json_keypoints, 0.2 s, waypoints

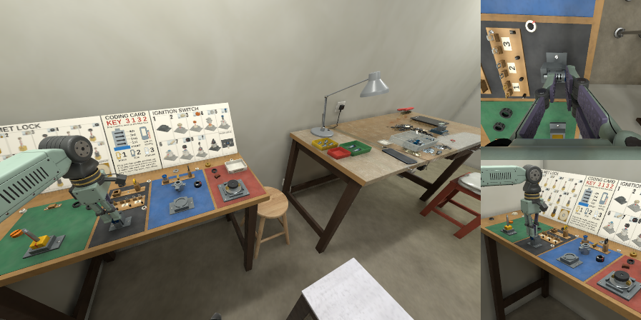R 707 242 68, -2 0 -100, -100 -3 2, 14. Base. Camera 238 -32 514, 77 -30 -56, -36 -93 0
{"arm": {"points": [708.7, 242.2, 187.7, 723.7, 243.0, 67.4, 689.7, 241.9, 68.0]}, "base": [0.0, 0.0, 0.000]}

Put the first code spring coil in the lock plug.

{"arm": {"points": [719.4, 250.4, 193.7, 733.9, 251.4, 73.4, 699.9, 250.3, 74.1]}, "base": [0.7, 0.0, 0.000]}
